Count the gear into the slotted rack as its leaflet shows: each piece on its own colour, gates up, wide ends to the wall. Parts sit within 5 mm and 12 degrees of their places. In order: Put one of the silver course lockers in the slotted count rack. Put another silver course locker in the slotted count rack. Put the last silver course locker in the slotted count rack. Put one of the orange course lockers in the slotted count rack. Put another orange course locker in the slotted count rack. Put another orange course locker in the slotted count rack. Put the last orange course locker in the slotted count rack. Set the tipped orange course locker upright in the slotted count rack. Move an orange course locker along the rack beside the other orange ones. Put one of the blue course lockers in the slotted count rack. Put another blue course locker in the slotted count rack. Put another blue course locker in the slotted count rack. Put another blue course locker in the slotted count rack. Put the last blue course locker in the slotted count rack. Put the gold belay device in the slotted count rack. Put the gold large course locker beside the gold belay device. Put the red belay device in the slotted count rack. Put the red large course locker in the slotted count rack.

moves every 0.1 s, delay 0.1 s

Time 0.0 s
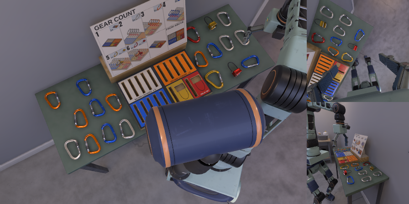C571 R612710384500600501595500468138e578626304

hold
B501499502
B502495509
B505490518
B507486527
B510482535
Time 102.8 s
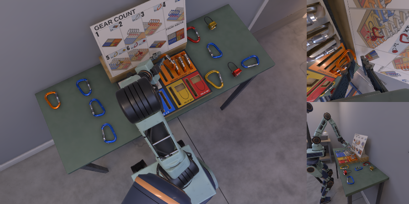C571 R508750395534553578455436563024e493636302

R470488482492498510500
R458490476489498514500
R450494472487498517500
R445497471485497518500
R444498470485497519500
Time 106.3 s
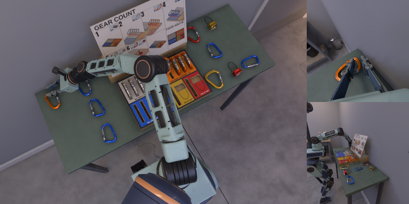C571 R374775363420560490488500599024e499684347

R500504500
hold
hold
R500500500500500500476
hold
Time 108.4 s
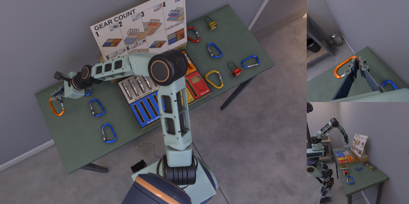C571 R393750347426568494488495599008e513651330

R558477507508500483500
R559482514509500482500
R559487519510500481500
R560490523510500480500
R559494527510501480500
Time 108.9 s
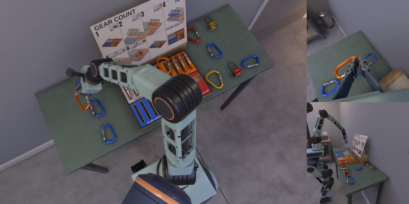C571 R425738351449586507485483597008e515629298

R559496530511501480500
R558498531511501480500
R557500531511501480500
R557502532511501480500
R557502531511501480500
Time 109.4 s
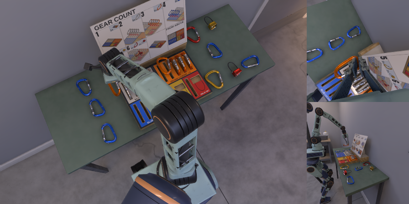C571 R456737366483595526478471593008e515626288

R558504532511501479500
R557507532511501480500
R555511531511501481500
R553515530511500481500
R546520527510500483500
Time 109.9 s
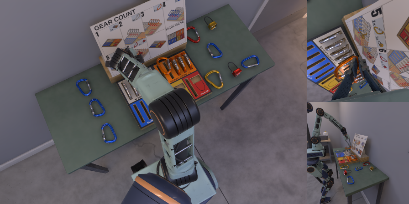C571 R487740382516588544468463587008e513627291

R536524522508500487500
R523526514505500491500
R512526509503500495500
R505520505
R502512502
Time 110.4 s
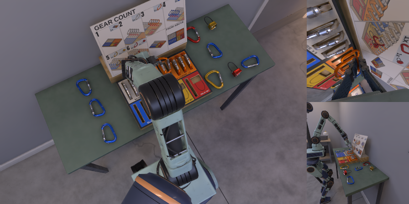C571 R504753392534578553460461583007e506633304

R500505500
hold
hold
hold
R501504500500501500500
R501509500
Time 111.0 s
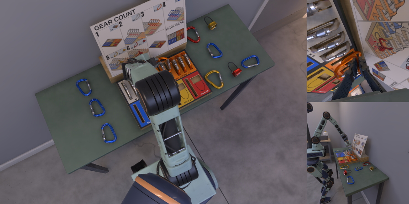C571 R504757393534577554460461583007e504634306

R501512500
R501513499500500501500
R500512499
R501512501
R500510501
